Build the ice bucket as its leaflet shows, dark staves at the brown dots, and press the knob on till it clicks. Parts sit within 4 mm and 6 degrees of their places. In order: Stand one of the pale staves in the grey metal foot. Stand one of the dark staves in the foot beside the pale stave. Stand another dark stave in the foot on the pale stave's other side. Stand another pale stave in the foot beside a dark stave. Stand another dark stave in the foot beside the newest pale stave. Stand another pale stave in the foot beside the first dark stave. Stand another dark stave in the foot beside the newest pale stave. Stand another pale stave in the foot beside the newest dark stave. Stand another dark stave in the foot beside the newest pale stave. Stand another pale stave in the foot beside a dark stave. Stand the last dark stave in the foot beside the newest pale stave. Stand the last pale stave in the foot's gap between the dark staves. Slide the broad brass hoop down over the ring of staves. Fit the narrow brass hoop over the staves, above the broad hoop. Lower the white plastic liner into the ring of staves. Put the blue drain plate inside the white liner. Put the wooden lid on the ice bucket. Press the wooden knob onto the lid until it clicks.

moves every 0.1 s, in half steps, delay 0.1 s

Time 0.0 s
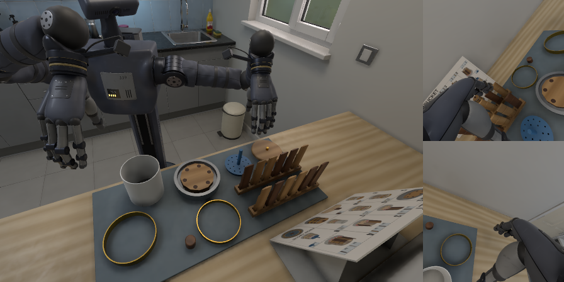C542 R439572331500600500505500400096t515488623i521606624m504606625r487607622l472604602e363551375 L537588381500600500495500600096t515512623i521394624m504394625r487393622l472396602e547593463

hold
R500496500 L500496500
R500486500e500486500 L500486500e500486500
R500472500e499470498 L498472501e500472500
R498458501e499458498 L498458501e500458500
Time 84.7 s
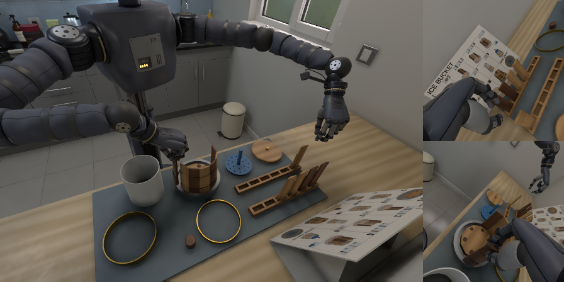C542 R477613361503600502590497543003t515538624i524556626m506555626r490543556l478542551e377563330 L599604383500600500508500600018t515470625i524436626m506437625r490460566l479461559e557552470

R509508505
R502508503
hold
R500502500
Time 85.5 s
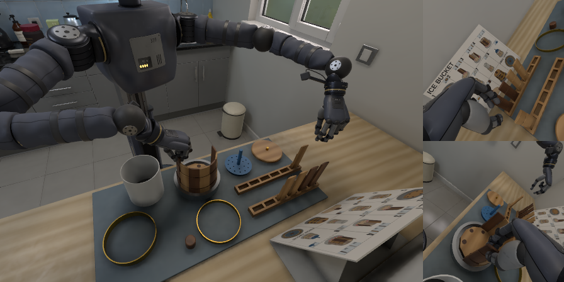C542 R479615362503600502589496545003t515538624i524556626m506555626r490543556l478542551e380565330 L599604383500600500508500600018t515470625i524436626m506437625r490460566l479461559e557552470

R500508500
R500518500500498497500
R500526500
R500526500500500500500
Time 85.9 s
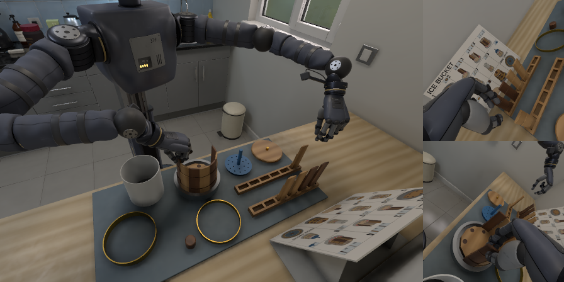C542 R479618362504600503589495545003t515538624i524556626m506555626r490543556l478542551e380565330 L599604383500600500508500600018t515470625i524436626m506437625r490460566l479461559e557552470

R500516500
hold
R498502501
Rt500509497
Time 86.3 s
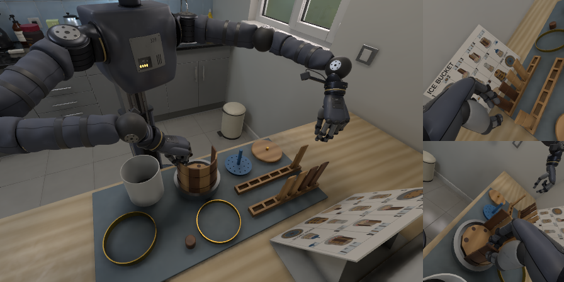C542 R479621362504600503589495545003t515538624i524556626m506555626r490543556l478542551e380567330 L599604384500600500508500600018t515470625i524436626m506437625r490460566l479461559e557552470

Rt500507498i499496499m500497498
Rt500502500i500499500m500499500
Rt500499500i500501500m500501500
Rt500498500i500502500m500502500
Rt500497500i500504500m500504500
Rt501496500i500505500m500505500
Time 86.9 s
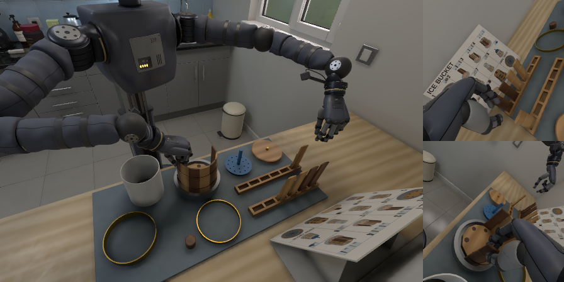C542 R479621362504600503589496545007t515536625i524557626m506557626r490543556l478542551e380567330 L599604383500600500508500600018t515470625i524436626m506437625r490460566l479461559e557552470

Rt501495500i500505500m500506500r500498504l500498504
Rl500499503
Rm500502500r500498507l501498506
R500500500t500499500r500500504l501499503
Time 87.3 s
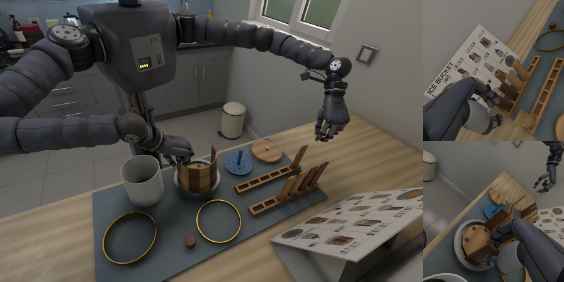C542 R479621362504600503589495545017t515531625i524563626m506563626r490541559l478540554e380567330 L599604383500600500508500600018t515470625i524436626m506437625r490460566l479461559e557552470

R500496500r500500504l500500502
R500478500r500500502l500500502
R502458499500502500500r500500502l501499502
R514458499501510502500r500500502l501499503
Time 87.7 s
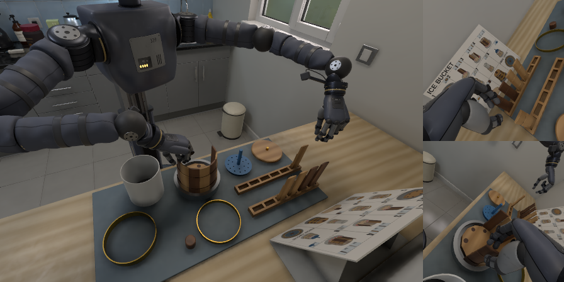C542 R479618362504600503589495545018t515531625i524563626m506563626r490541564l478540557e380566330 L599604383500600500508500600018t515470625i524436626m506437625r490460566l479461559e557552470

R533468497504520502500
R567478491507536502500r500499501
R596482486509552505500
R615486485511564504500
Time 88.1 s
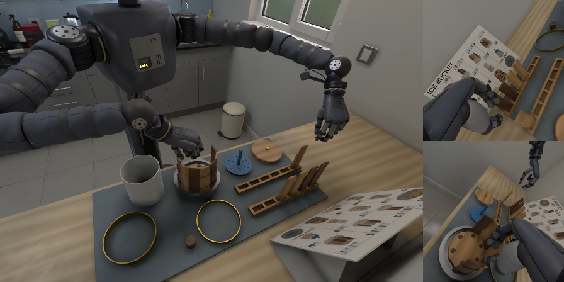C542 R489611361503600506597496526018t515530625i524563626m506563626r490541566l479539560e386565329 L599604384500600500508500600018t515470625i524436626m506437625r490460566l479461559e557552470

R625488484511568501500e614508503
R625494484513570500500e615510512
R623498483512570499500e616514522
R622502481512570496500e616516532
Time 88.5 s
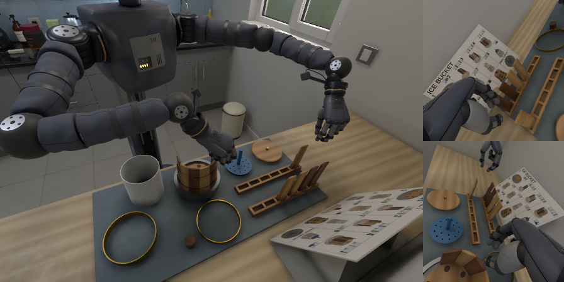C542 R515610358505599514597498476018t515530625i524563626m506563626r490540566l479539560e410567329 L599604383500600500508500600018t515470625i524436626m506437625r490460566l479461559e557552470

R625506482511570494500
R627508480511572491500
R625510482511570491500
R619510484508566491500
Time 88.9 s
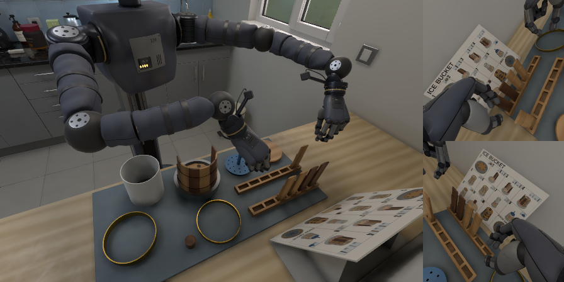C542 R543611354518597518572500430018t515530625i524563626m506563626r490540566l479539560e435571338 L599604383500600500508500600018t515470625i524436626m506437625r490460566l479461559e557552470

R616510486505558491500e617488592
R600514488502538493500e596478588
R580516489500518497500e577470580
R548514490499506498500e546476553
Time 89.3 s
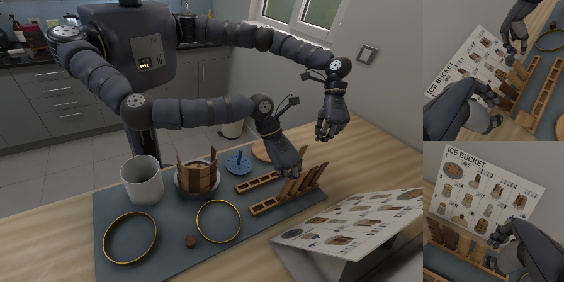C542 R566613351527595515544501410018t515530625i524563626m506563626r490540566l479539560e459569356 L599604384500600500508500600018t515470625i524436626m506437625r490460566l479461559e557552470

R521508494e520488525
Re504492505
hold
hold
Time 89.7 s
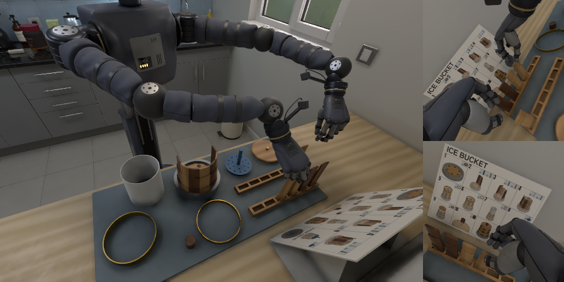C542 R571615350528595514543501410018t515530625i524563626m506563626r490540566l479539560e465565364 L599604383500600500508500600018t515470625i524436626m506437625r490460566l479461559e557552470

hold
R500518500497500500500
R498536501
R497542502
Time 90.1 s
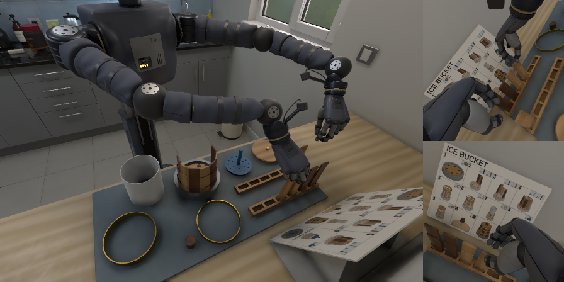C542 R571617350528595513543500410018t515530625i524563626m506563626r490540566l479539560e465565364 L599604384500600500508500600018t515470625i524436626m506437625r490460566l479461559e557552470

R497536500t500505500i500495500m500495500
R498520501t500506500i500494500
R498508501t500506500i500493500m500494500
Rt500506500i500493500m500494500
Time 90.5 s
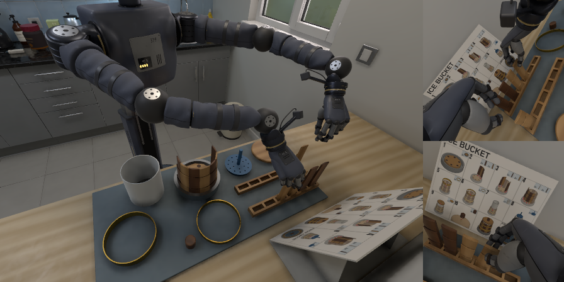C542 R571623350528595513543500410009t515535625i524558626m506559626r490540566l479539560e465569365 L599604383500600500508500600018t515470625i524436626m506437625r490460566l479461559e557552470

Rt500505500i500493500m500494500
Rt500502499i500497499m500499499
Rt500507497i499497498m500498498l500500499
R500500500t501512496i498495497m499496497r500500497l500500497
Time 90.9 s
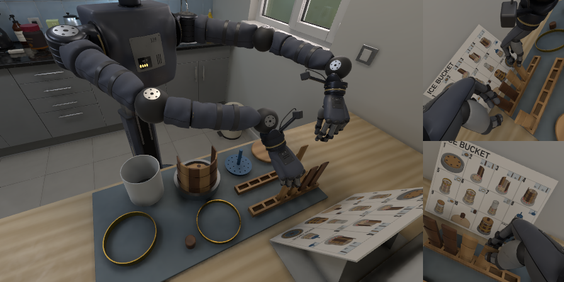C542 R570623350528595513543499410004t515536625i524553627m507556626r490540566l479539560e465569365 L599604384500600500508500600018t515470625i524436626m506437625r490460566l479461559e557552470

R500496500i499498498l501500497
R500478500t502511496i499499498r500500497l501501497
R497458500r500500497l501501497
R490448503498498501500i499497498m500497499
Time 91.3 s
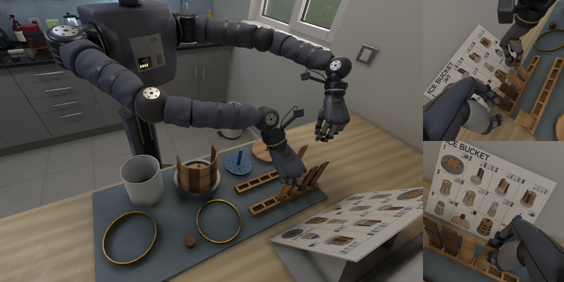C542 R571620350528595513543499410003t515537624i523554626m506556625r490540563l479539556e465569365 L599604383500600500508500600018t515470625i524436626m506437625r490460566l479461559e557552470

R479444506i499495498r500500497l500500498
R456436511500500500500t501509498i499494498r500500497l500500498
R434428516500498500500e446476430
R416424519500490500500e434472425
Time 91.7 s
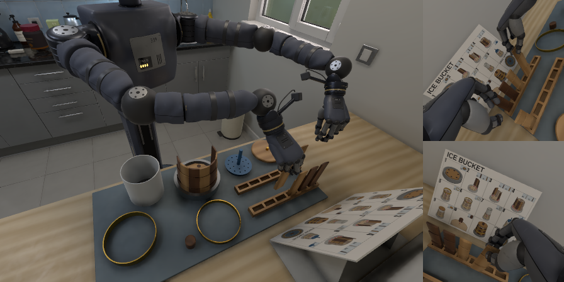C542 R564608352528595512543499410003t515538624i524555626m506556626r490540559l479540553e460565357 L599604384500600500508500600018t515470625i524436626m506437625r490460566l479461559e557552470

R407426524501478502500m500496498r500501498l500501499e422474426
R403430525501462502500e411474427
R402434528500448500500
R399440530500442500500r500501499l500501499
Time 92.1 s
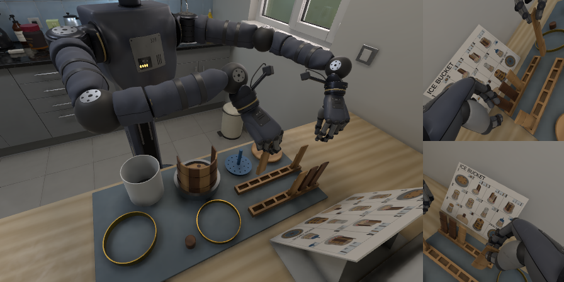C542 R544592357526595517561498421003t515538625i524555626m506556625r490541557l478541552e444559341 L599604384500600500508500600018t515470625i524436626m506437625r490460566l479461559e557552470

R395448531501442502500
R393458535501442502500
R391470539503442500500r499501499e400490469
R389486543503442500500e404500478
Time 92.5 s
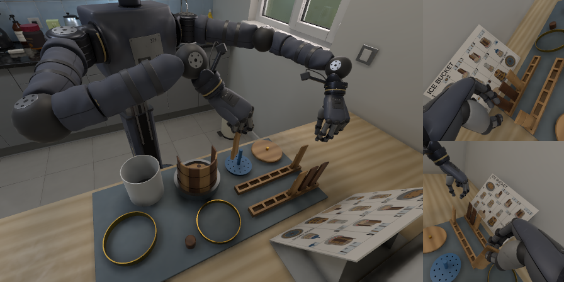C542 R521582364516595526588498452003t515538625i524555626m506556625r490542556l478541551e423557330 L599604383500600500508500600018t515470625i524436626m506437625r490460566l479461559e557552470

R389502543502444499500e406514487
R391524542500454500500e405520492
R395540538501468502500e408520498
R400558532e401522503
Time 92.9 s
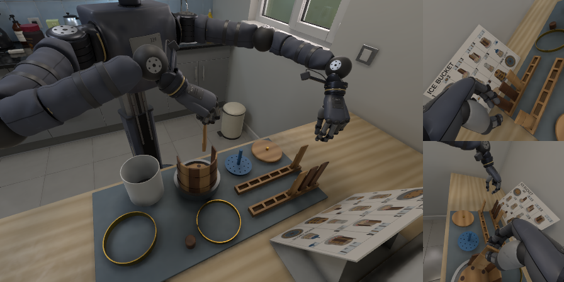C542 R497584373507595529599497486003t515538625i524555626m506556625r490542556l478541551e402558327 L599604383500600500508500600018t515470625i524436626m506437625r490460566l479461559e557552470

R406572519503494500500
R414582501
R427584484
R448576475
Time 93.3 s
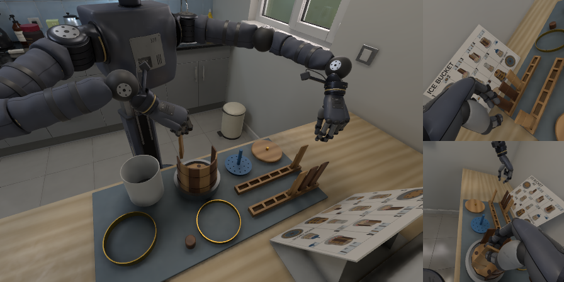C542 R478600376506595531600497491003t515538625i524555626m506556625r490542556l478541551e380563329 L599604384500600500508500600018t515470625i524436626m506437625r490460566l479461559e557552470

R468564472
R488540479
R500520490
hold
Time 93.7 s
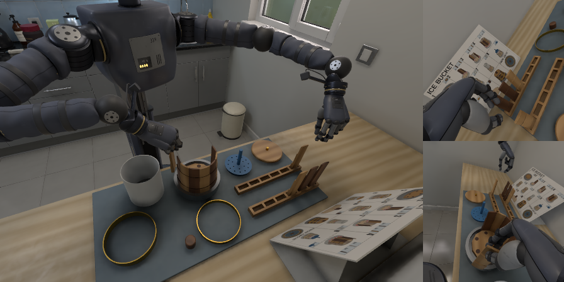C542 R472611371505595531600497491003t515538625i524555626m506556625r490542556l478541551e368565333 L599604383500600500508500600018t515470625i524436626m506437625r490460566l479461559e557552470

hold
hold
hold
R500500500
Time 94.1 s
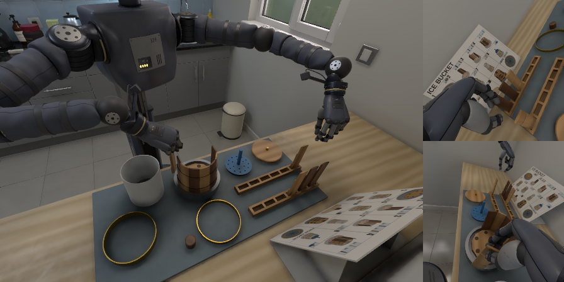C542 R472612371505595531600497491003t515538625i524555626m506556625r490542556l478541551e368565333 L599604383500600500508500600018t515470625i524436626m506437625r490460566l479461559e557552470

R507502502496502501500
R518506504491504502500
R524508504490504503500
R524508504490504503500
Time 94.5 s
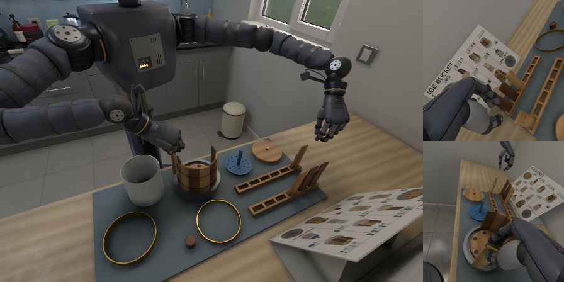C542 R474613371505596527599498489003t515538625i524555626m506556625r490542556l478541551e371566333 L599604383500600500508500600018t515470625i524436626m506437625r490460566l479461559e557552470

R516508505491504502500
R507508502
R501508502497500500500
R500504500
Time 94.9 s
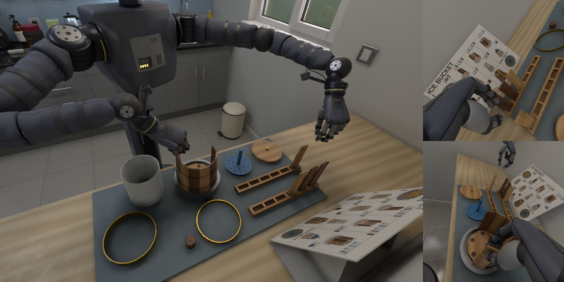C542 R477615372504597522599499487003t515538625i524555626m506556625r490542556l478541551e376569331 L599604383500600500508500600018t515470625i524436626m506437625r490460566l479461559e557552470

hold
hold
R500508500
R500518500
R498526501
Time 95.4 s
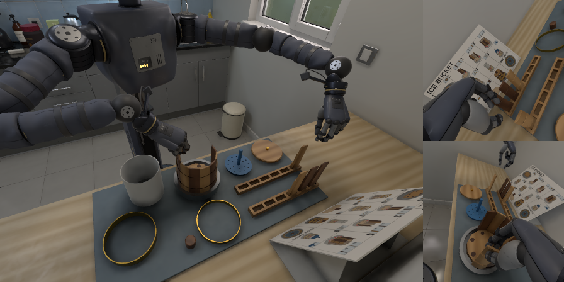C542 R477616371504598522599498488003t515538625i524555626m506556625r490542556l478541551e377569332 L599604383500600500508500600018t515470625i524436626m506437625r490460566l479461559e557552470

R498526501t500509497r500501500
R500516500
R500506500
hold
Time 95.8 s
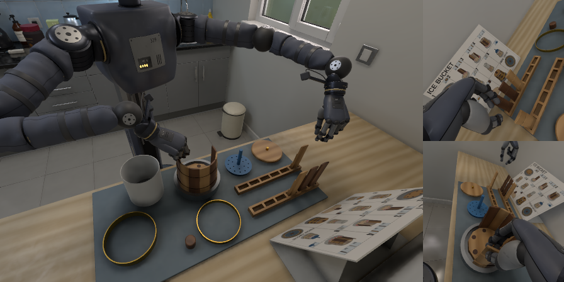C542 R477621372504597522599498488003t515538625i524555626m506556625r490543556l478541551e376571332 L599604383500600500508500600018t515470625i524436626m506437625r490460566l479461559e557552470

hold
R500502500t500504499i500497499m500498499
Rt501500500i500501500m500499500
Rt500498500i500502500m500502500
Rt500497500i500503500m500503500
Rt500497500i500504500m500504500
Rt500494500i500508500m500506500r500499502l500499501
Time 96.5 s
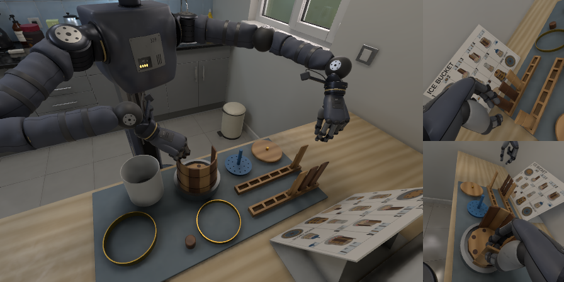C542 R477621372504598522599498488007t515536625i524557626m506558625r490543556l478541551e377572332 L599604383500600500508500600018t515470625i524436626m506437625r490460566l479461559e557552470

Rt500496500i500506500r500500504l500499504
Rr500499503l500499503
Rr500498506l501499505
Rr500498505
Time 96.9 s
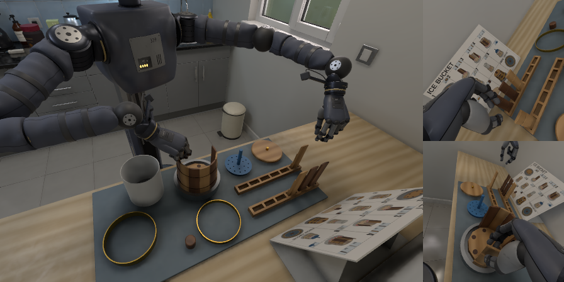C542 R477621372504598522599498488018t515531625i524564626m506563625r490542559l478540554e377572332 L599604383500600500508500600018t515470625i524436626m506437625r490460566l479461559e557552470

R500486500i500499500r500499505l500500503e502488496 L496504488500492500500
R500466500r500500502l500500502 L491510466500478500500
R498458494498504501500r500500502 L485520441500462500500e493490475
R495464481497508502500 L479528420500448500500
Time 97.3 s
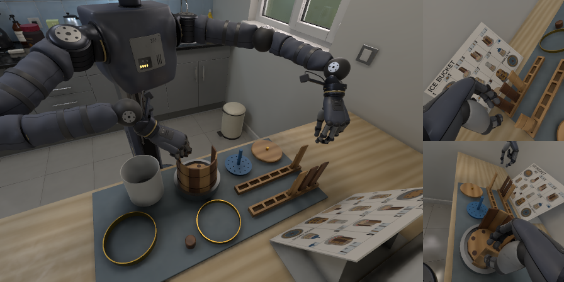C542 R477617372505598522599498488018t515531625i524563626m506564625r490540565l478540558e377569331 L599605380500600500501500600018t515470625i524436626m506437625r490460566l479461559e556552469

R493472455494514502500l501500501 L478532416499446498500
R488476426491522502500 L480532425499452498500
R485476403488528504500 L486528450499466498500
R483478389485534507500 L494518476499484498500
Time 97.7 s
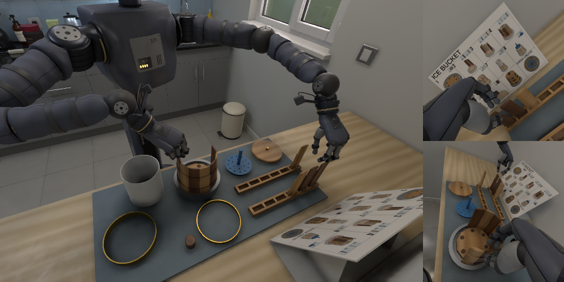C542 R476611362505598517597499477018t515531625i524563626m506564625r490540566l479540559e374565331 L594612364499600500464500593018t515470625i524436626m506437625r490460566l479461559e553550457

R482480385485536507500 L501510494
R483480384486534508500
R485484393486530508500
R489486410489524506500e499488498
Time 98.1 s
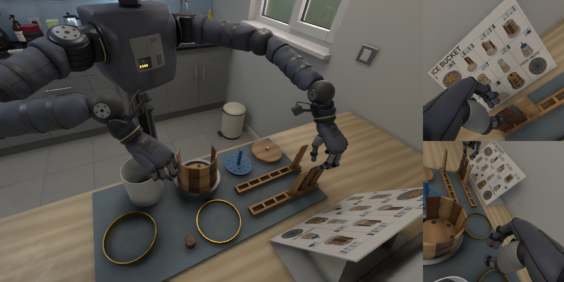C542 R472606337503600506588500453018t515531625i524563626m506564625r490540566l479540559e369561332 L594614361500600499458501591018t515470625i524436626m506437625r490460566l479461559e551551454

R489492437494514505500e499488498
R494494466497506502500
R499498488
hold
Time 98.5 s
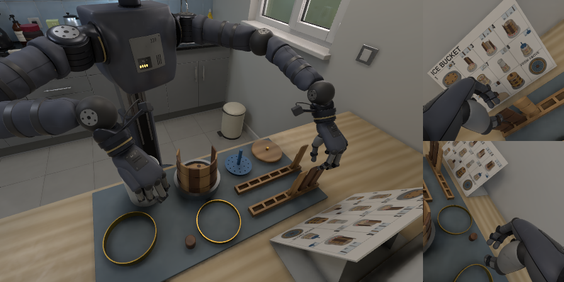C542 R470604322500600501582501443018t515531625i524563626m506564625r490540566l479540559e369559332 L593615360500600499458501591018t515470625i524436626m506437625r490460566l479461559e551551454

hold
hold
hold
L498520501
L498538501
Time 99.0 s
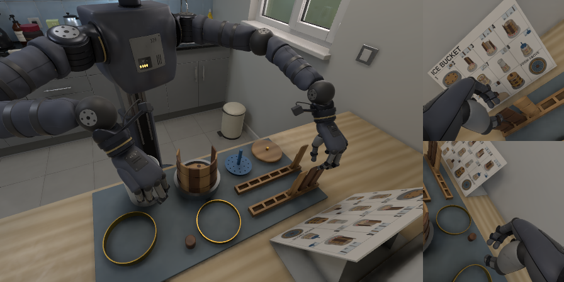C542 R470604322500600500582500443018t515531625i524563626m506564625r490540566l479540559e369559332 L594614361500600499458501591018t515470625i524436626m506437625r490460566l479461559e551551454

L500542500503502500500
L502534499t500495500i500506500m500504500
L500520500m500505500
L498506501t500495500i500507500m500505500
